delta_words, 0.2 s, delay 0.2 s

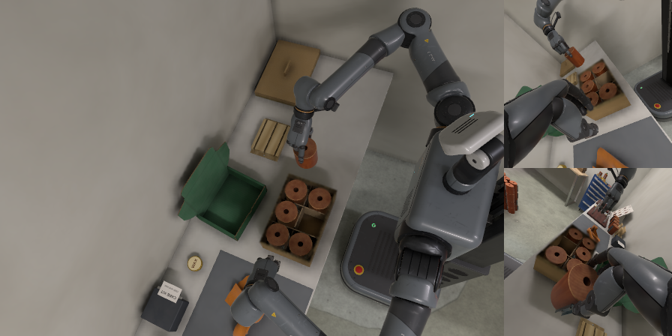R -2 1232 567, 4 100 2, -44 3 -90, 49, tips 17 4 124, 28 95 126, 6 45 63, -14 42 57. L -118 1224 143, 0 100 0, -24 0 -97, 26, tips 16 -25 124, 25 -68 125, 6 -68 125, -13 -40 67. Base. Camera 1468, -13 92 37, 99 14 0

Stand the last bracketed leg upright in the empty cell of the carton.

R right 1 up 1 near 103 ccw 17 tipright 1 close 15t503520499i499482501m500500500r500500500 L right 0 tipaway 0t500500500i500500500m500500500r500500500 B500500500
